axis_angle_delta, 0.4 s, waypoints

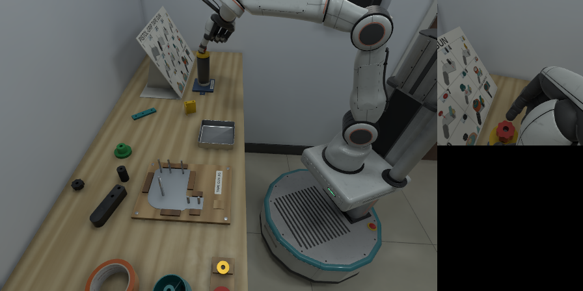R 501 -529 1051, 39 -27 -88, -52 -86 3, 26, tips 23 32 177, 21 97 178, 9 62 105, -14 57 94, -30 55 84. Base. Camera 815 475 1481, -26 -66 -70, -94 35 2

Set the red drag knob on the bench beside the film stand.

position: 0.2 0.2 0.0; rotation: 0.79 0.37 0.49 0.3; gripper: 2.2; thumb: -0.2 0.3 0.0; index: 0.0 -0.2 0.0; middle: 0.0 0.0 0.0; ring: 0.0 0.0 0.0; little: 0.1 0.0 0.0
base: 0.1 0.0 0.0
